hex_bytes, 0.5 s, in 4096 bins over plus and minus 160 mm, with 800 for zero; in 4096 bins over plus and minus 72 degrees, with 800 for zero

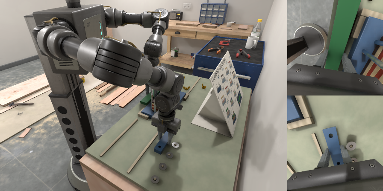R 83 560 514, 1 100 0, 84 0 -54, 34. L 38 560 885, 0 100 1, 85 0 -53, 45. Base. Camera 600, -1 54 84, 100 2 0

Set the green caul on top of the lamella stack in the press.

800800800800800800FFF79A7FC4B77F87F780FAF8800800800
